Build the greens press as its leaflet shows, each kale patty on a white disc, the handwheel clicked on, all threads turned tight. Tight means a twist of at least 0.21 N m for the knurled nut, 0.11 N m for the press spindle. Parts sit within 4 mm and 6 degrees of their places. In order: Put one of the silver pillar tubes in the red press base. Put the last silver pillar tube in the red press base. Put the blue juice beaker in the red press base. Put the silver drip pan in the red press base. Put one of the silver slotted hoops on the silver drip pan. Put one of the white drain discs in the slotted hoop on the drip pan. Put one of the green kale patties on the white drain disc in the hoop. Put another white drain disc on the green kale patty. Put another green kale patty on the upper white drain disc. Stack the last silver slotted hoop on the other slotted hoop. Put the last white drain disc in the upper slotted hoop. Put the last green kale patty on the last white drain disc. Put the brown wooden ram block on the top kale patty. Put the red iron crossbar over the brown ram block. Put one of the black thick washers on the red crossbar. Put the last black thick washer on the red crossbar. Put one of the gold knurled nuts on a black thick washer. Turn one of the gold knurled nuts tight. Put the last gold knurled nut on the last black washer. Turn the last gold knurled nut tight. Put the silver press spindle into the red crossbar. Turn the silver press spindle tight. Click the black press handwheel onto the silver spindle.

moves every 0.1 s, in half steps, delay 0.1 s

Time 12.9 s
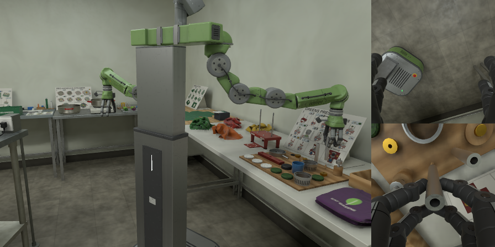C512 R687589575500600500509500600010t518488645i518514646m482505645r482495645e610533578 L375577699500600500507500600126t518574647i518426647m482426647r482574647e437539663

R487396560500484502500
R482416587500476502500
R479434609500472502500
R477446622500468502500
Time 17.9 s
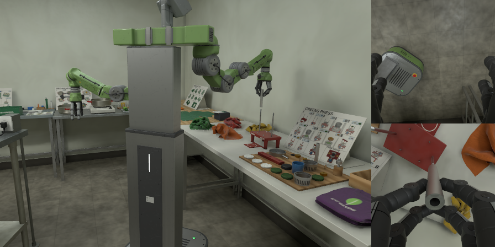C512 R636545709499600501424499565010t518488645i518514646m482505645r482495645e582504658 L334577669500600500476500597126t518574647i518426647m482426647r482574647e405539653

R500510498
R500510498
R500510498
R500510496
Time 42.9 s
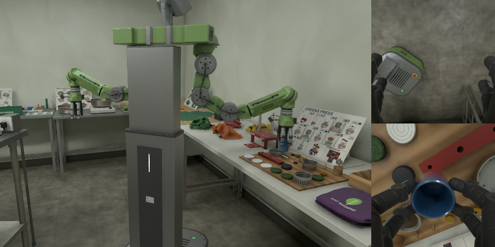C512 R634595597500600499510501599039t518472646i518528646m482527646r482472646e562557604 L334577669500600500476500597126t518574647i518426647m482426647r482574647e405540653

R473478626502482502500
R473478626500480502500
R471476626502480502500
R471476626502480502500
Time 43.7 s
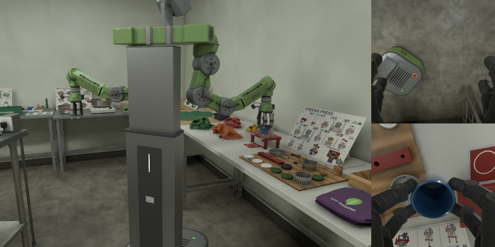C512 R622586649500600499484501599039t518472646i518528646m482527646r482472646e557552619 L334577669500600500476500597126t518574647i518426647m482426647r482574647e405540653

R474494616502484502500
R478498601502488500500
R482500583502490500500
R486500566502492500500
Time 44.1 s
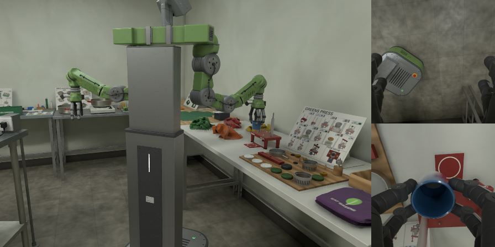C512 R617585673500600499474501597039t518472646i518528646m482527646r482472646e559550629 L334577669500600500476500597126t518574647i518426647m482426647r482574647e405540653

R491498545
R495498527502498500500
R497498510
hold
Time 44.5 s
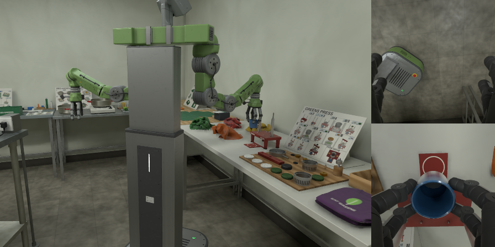C512 R615585682500600499471501596039t518472646i518528646m482527646r482472646e560550635 L334577669500600500476500597126t518574647i518426647m482426647r482574647e405540653

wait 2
Re491458493
hold
R502500496
hold
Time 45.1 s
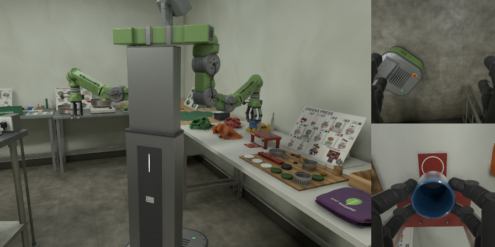C512 R615585682500600500471500596039t518472646i518528646m482527646r482472646e560550635 L334577669500600500476500597126t518574647i518426647m482426647r482574647e405540653

hold
Re491456493
Re491456493
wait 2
R500514498t500509497i500486496m500486496r500515495
R500532498t500508498i500488497m500489498r500513497e496516498
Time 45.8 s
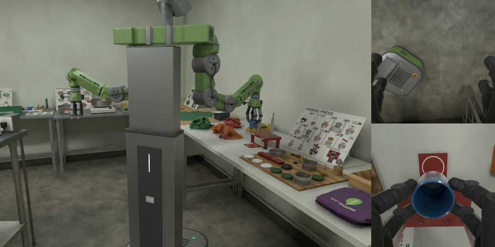C512 R615585681500600500471500596039t518472646i518528646m482527646r482472646e560550635 L334577669500600500476500597126t518574647i518426647m482426647r482574647e405540653

R500554498t500506498i500490497m500491498r500511497e493520491
R500570498i500491498m500492498r500509498
R500586496t500505499i500492498m500492498
R500590498t500504499m500493498r500508498
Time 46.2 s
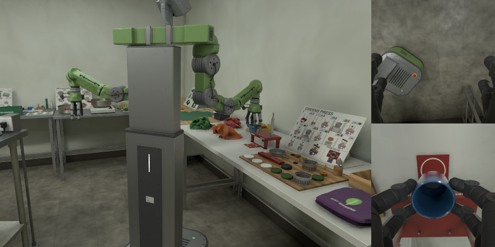C512 R615595681500600500471500596040t518472646i518528646m482528646r482472646e559555633 L334577669500600500476500597126t518574647i518426647m482426647r482574647e405540653

R500580498i500493498r500507498
R500564498
R500544498m500494499
R500528496i500494499
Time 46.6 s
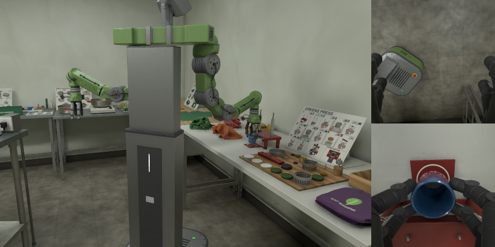C512 R615612681500600500471500596040t518472646i518528646m482528646r482472646e558563632 L334577669500600500476500597126t518574647i518426647m482426647r482574647e405540653

Rt500504499r500507499
R500502498
hold
hold
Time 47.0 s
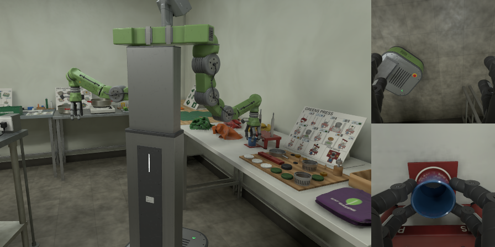C512 R615615681500600500471500596041t518472646i518529646m482528646r482472646e557564632 L334577669500600500476500597126t518574647i518426647m482426647r482574647e405540653

R500500498t500503499i500495499m500496499r500505499
R500498498t500501500i500498500m500499500r500502500
R500496498t500499500i500501500m500501500r500499500
R500490498t500499500m500501500r500499500
R500474498t500498500i500502500m500502500r500498500
R502456498t500497500i500503500m500502500r500498500
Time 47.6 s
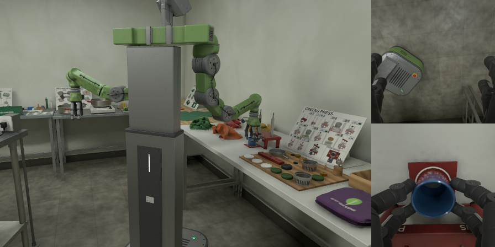C512 R615614681500600500471500596044t518470646i518530647m482530647r482470647e557564632 L334577669500600500476500597126t518574647i518426647m482426647r482574647e405540653

R500432498t500494500i500506500m500506500r500494500
R500416498t500489500i500511500m500511500r500489500
R502410498500498502500t500485500i500515500m500516500r500484500
R505414491500496502500t500482501i500518500m500519500r500482500
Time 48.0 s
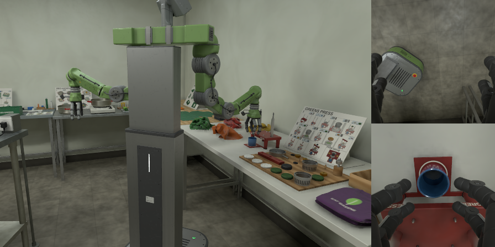C512 R615600681501600500471500596059t518462646i518537647m482537647r482463647e558559633 L334577669500600500476500597126t518574647i518426647m482426647r482574647e405540653

R513438474498488500500t500482501i500519500m500519500r500481500
R522464453498478500500t500488500
R533492427500466502500
R543510406500458502500
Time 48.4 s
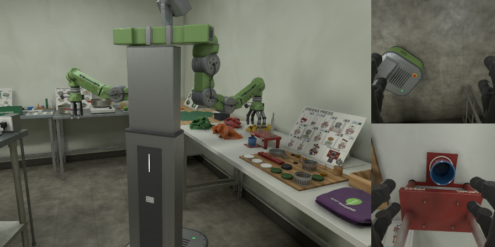C512 R618589675500600500460500592098t518443647i518557647m482557647r482443647e560552632 L334577669500600500476500597126t518574647i518426647m482426647r482574647e405540653

R551524391500452500500t500499500
R555532387500448498500
R553546387500448500500
R549556391498450500500
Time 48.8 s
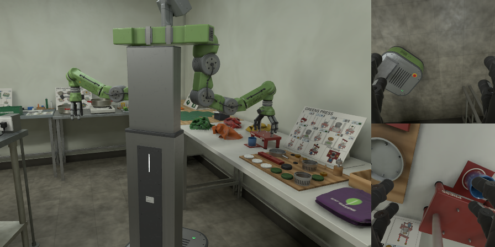C512 R629594653500600501431499572101t518441647i518558647m482558647r482442647e561552623 L334577669500600500476500597126t518574647i518426647m482426647r482574647e405540653

R546560402498454498500
R542558414500460498500
R530554436500470498500
R521550455500480498500
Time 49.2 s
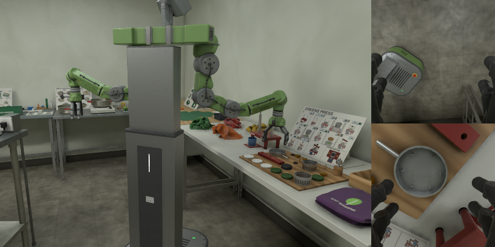C512 R638606634499600500412499548101t518441647i518558647m482558647r482442647e564555617 L334577669500600500476500597126t518574647i518426647m482426647r482574647e405540653

R511542474498488498500
R505528489
R500514498500498498500
hold
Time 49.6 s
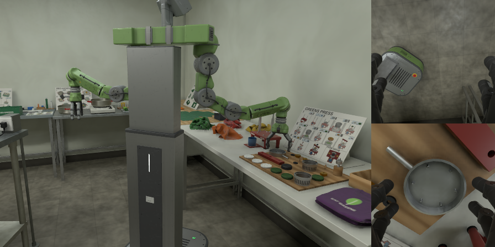C512 R640614629500600500409500541101t518441647i518558647m482558647r482442647e565557615 L334577669500600500476500597126t518574647i518426647m482426647r482574647e405540653

R500500498
hold
R500502500t500504500i500498500m500498500r500502500
R498516502t500506500i500496500m500495500r500504500
R496530502
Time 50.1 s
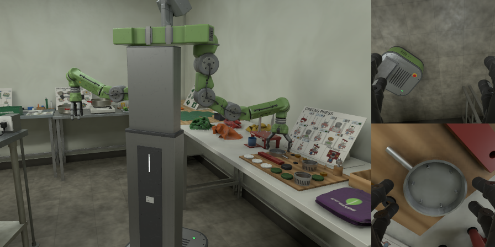C512 R640614629500600500409500541100t518442647i518558647m482558647r482442647e565558615 L334577669500600500476500597126t518574647i518426647m482426647r482574647e405540653

R496530500i500495500m500495500r500504500
R498518500i500495500m500495500r500504500
Rt500501500i500495500m500495500r500504500
Rt500502500i500495500m500495500r500504500e502476502
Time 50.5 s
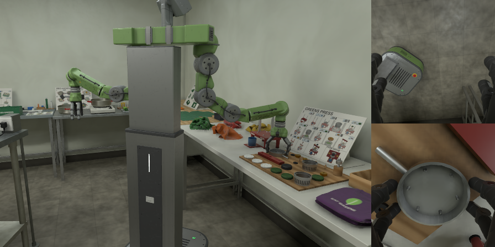C512 R640620630500600500409500541090t518447647i518553647m482552647r482446647e564560615 L334577669500600500476500597126t518574647i518426647m482426647r482574647e405540653

Rt500503500i500495500m500500499r500504500
Rt500499500i500499500m500499500r500501500
Rt500505500i500491500m500490500r500509500
Rt500511500i500483500m500481500r500517500
Rt500516500i500477499m500476499r500523499
Rm500478499r500523499
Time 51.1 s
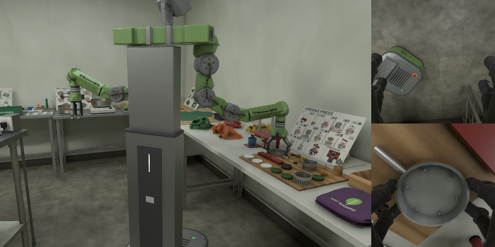C512 R640620630500600500409500541083t518449647i518548647m482548647r482449647e564559615 L334577669500600500476500597126t518574647i518426647m482426647r482574647e405540653

hold
Ri500480499
hold
hold
R498498500
hold
Re502480502
Re502484500
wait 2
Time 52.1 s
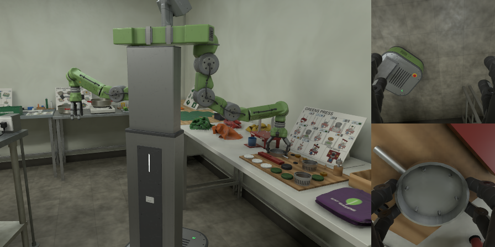C512 R640620630500600500409500541084t519449647i518548647m482548647r482449647e564557615 L334577669500600500476500597126t518574647i518426647m482426647r482574647e405540653

R500488500
R500474502500502500500
R501452508500508500500
R500434516500514500500
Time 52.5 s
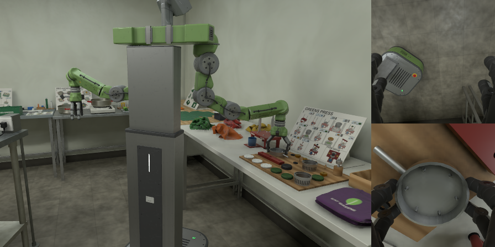C512 R640617630500600500409500542083t519449647i518548647m482548647r482449647e564556615 L334577669500600500476500597126t518574647i518426647m482426647r482574647e405539653

R500412530500524500500
R497398545500534500500
R499386555500542500500
R499382559500546502500
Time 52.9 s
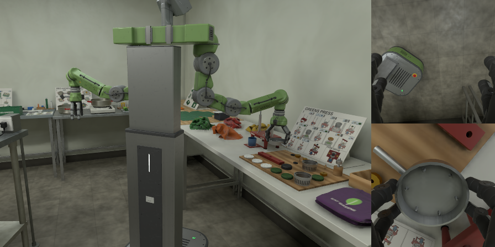C512 R639601636501600500417501556083t519449647i518548647m482549647r482449647e566551617 L334577669500600500476500597126t518574647i518426647m482426647r482574647e405539653

R499380561500548502500
R501382560500548502500
R499390559500546502500
R499402557500546500500
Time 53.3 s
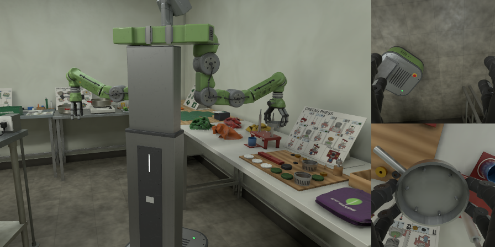C512 R639577648500600500440500580083t519449647i518548647m482549647r482449647e571539623 L334577669500600500476500597126t518574647i518426647m482426647r482574647e405539653

R498430563500552500500
R499460573502560500500
R499484587502570500500
R497494595500578500500
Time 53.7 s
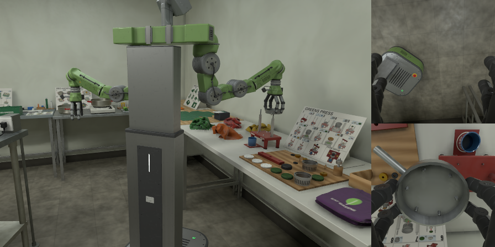C512 R639562662500600499474501596083t519449647i518548647m482549647r482449647e575527630 L334577669500600500476500597126t518574647i518426647m482426647r482574647e405539653

R497498591500576500500
R498502579502568500500
R498518563502554500500
R498538549502542500500
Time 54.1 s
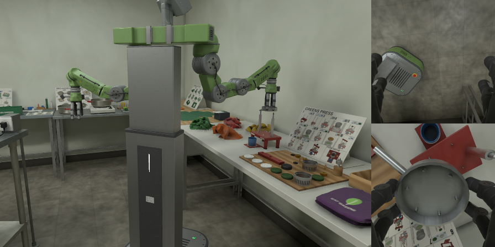C512 R638562681499600499526501597083t519449647i518548647m482549647r482449647e579526641 L334577669500600500476500597126t518574647i518426647m482426647r482574647e405539653

R497566529502528498500
R500584514502516498500
R498584504502508500500
R500568502
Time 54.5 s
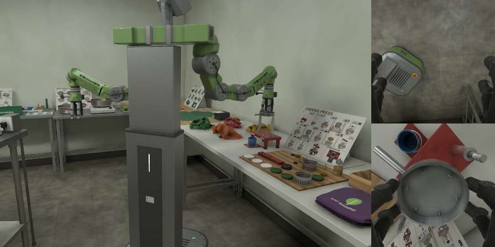C512 R638574688500600499547501588083t519449647i518548647m482549647r482449647e580538645 L334577669500600500476500597126t518574647i518426647m482426647r482574647e405539653

R500548500
R498530498
R498512498
hold
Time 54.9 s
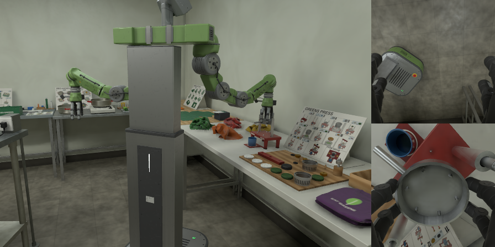C512 R638585689499600500548500588083t519449647i518548647m482549647r482449647e579545645 L334577669500600500476500597126t518574647i518426647m482426647r482574647e405539653

R500498498
hold
R500500498t500513500i501482499m501481499r501520499
R500512498500502500500t500510500i501485500m501484500r501517500
R500526496t499509500i501487500m501486500r501515500
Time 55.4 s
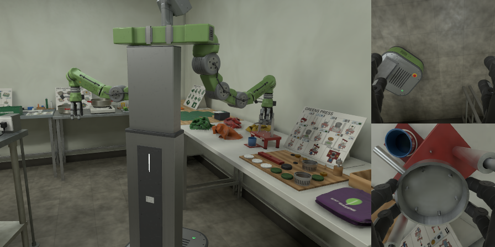C512 R638586689500600500548500588083t519449647i518548647m482549647r482449647e579546645 L334577669500600500476500597126t518574647i518426647m482426647r482574647e405539653

R500546496t499507500i501489500m501488500r501513500
R500558498i501490500m501489500r501512500
R500560498t500506500i501490500m501489500r501511500
R500554498i501491500m501490500r501510500
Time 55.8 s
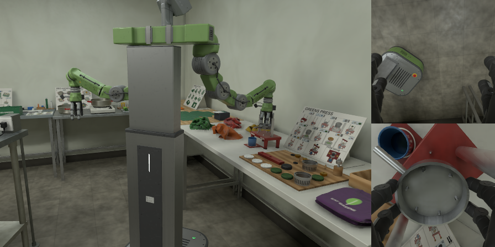C512 R638595689499600500549500587084t518449647i518549647m482549647r482449647e578549644 L334577669500600500476500597126t518574647i518426647m482426647r482574647e405539653

R500536498t500505500i501492500m501491500r501510500
R498522498i501492500m501491500r501510500
R498508498i501492500m501491500r501510500
Ri501492500m501491500r501510500
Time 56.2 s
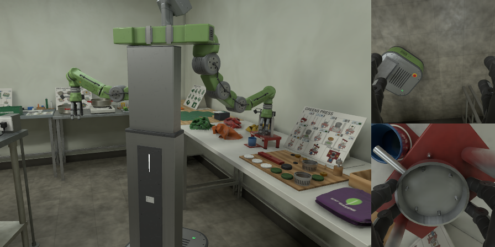C512 R638603689499600500549500587085t518448647i518549647m482549647r482449647e577552643 L334577669500600500476500597126t518574647i518426647m482426647r482574647e405539653

Ri501492500m501492500r501509500
Ri501492500m501491500r501509500
Rt500504500i501494500m501494500r501507500
Rt500501500i500498500m500498500r500502500
R500498498t500499500i500501500m500501500r500499500
R500494498t500499500i500501500m500501500r500499500
R500488498t500498500i500502500m500502500r500498500
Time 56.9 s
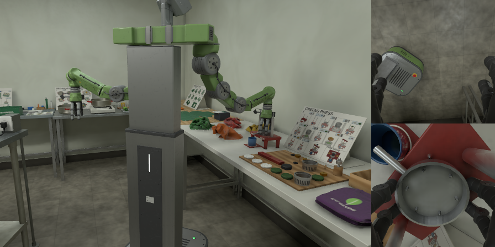C512 R638604689500600500549500587087t518447647i518550647m482550647r482448646e577553643 L334577669500600500476500597126t518574647i518426647m482426647r482574647e405539653

R500474498t500497500i500502500m500502500r500498500
R500456498t500496500i500504500m500504500r500496500
R500430498t500498500r500498500
R500410496i500503500m500503500
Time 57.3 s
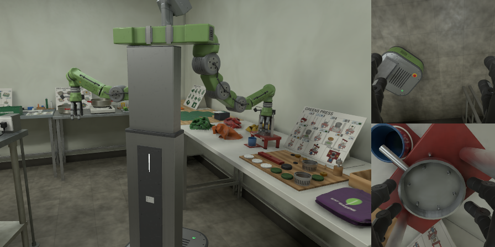C512 R638599689500600500549500587092t518444647i518552647m482552647r482445647e578551644 L334577669500600500476500597126t518574647i518426647m482426647r482574647e405539653

R501396490t500501500
R503392477
R510404448500496500500
R516422417500494500500
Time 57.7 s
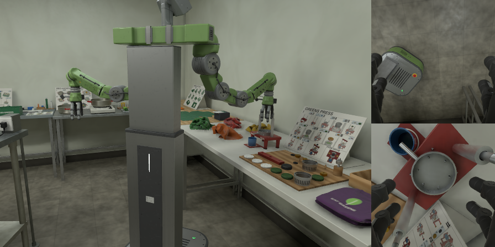C512 R638579687500600500549500587095t518444647i518555647m482555647r482444647e580543644 L334577669500600500476500597126t518574647i518426647m482426647r482574647e405539653

R519440391498492502500
R523450376498492502500
R524472368498492500500
R524496368498492500500
